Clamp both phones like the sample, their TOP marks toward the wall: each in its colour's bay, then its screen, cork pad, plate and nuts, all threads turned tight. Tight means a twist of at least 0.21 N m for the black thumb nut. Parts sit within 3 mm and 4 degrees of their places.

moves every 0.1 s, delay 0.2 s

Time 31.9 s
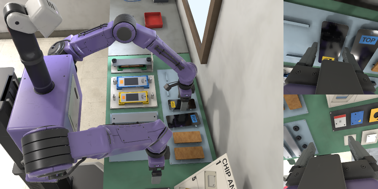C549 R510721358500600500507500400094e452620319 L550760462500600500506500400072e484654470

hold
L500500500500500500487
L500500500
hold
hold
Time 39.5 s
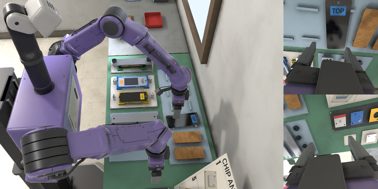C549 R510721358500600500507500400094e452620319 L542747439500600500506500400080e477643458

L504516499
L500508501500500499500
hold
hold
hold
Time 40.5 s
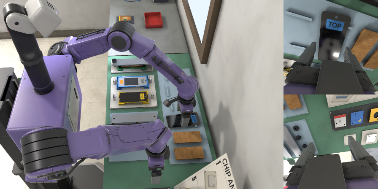C549 R510721358500600500507500400094e452620319 L548757438500600500514500401080e482653455

hold
L500501500
hold
L500500500500500500487
hold
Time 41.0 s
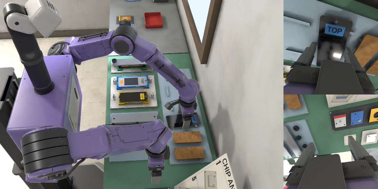C549 R510721358500600500507500400094e452620319 L549760438500600500514500401080e483656455

hold
hold
L500500500500500500495
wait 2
L500492500
L499482501
L496465504
L490455510
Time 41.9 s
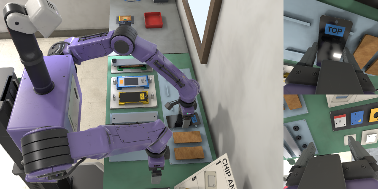C549 R510721358500600500507500400094e452620319 L549759438500600500514500401071e483654455

L476460524
L462475538500501500500
L451489549500502501500
L448496554500503501500
L447499555500503501500
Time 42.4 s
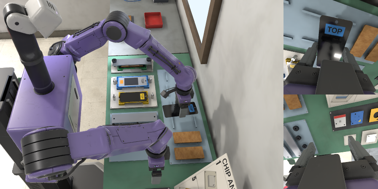C549 R510721358500600500507500400094e452620319 L540745447501600500514500401071e473637462

L447501554500503501500
L446501553
L446500554500502501500
L446500554500503501500
L447500554e466486534
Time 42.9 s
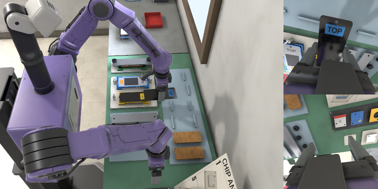C549 R510721358500600500507500400094e452620319 L517744470500600500510499400071e460626476

L447501554501503500500e465488533
L448503552e466492530
L455514545
L466525534
L480529521
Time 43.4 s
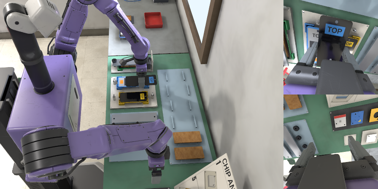C549 R510721358500600500507500400094e452620319 L494745492501600499506499400071e445621490

L491526510
L498516503
hold
hold
hold
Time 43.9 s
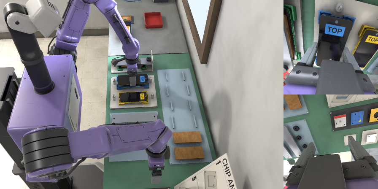C549 R510721358500600500507500400094e452620319 L487755499500600500506500400071e450625493

hold
L500503500
L500506500
L500507500500501501500
L500505500
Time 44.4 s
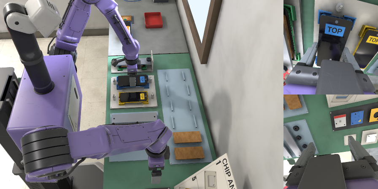C549 R510721358500600500507500400094e452620319 L487756499500600500506500400071e451626493

hold
hold
L500501500500500500510
L500501500500500500507
hold
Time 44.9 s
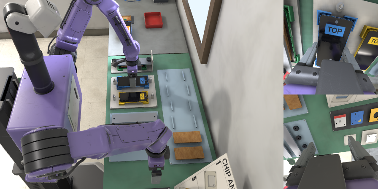C549 R510721358500600500507500400094e452620319 L487757499500600500505500400071e452626494

hold
L500498500
L500491500
L501482498
L506470491
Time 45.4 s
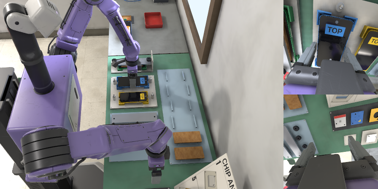C549 R510721358500600500507500400094e452620319 L488757499500600500505500400078e451626494

L514464480
L526470464
L536483451
L542495442
L545500440499500500487
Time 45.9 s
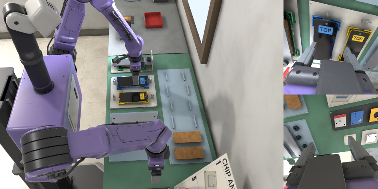C549 R510721358500600500507500400094e452620319 L495745489500600500505500400078e447621486

L545501439
L544500439
L543500438
L544500438
L545501438
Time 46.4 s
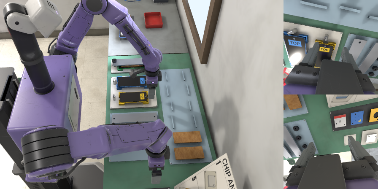C549 R510721358500600500507500400094e452620319 L514744463499600500505500400065e461626471

L545501439
L545501439
L545501439
L545500438e525537472
L544502439e528544482
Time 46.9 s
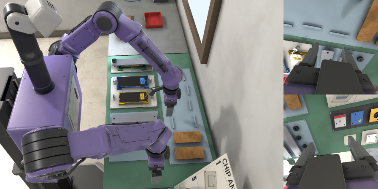C549 R510721358500600500507500400094e452620319 L534744437499600500505500400065e472637456

L540509444e528550487
L535517454e526554490
L523523472e519545492
L512523487e511530496
L504517498
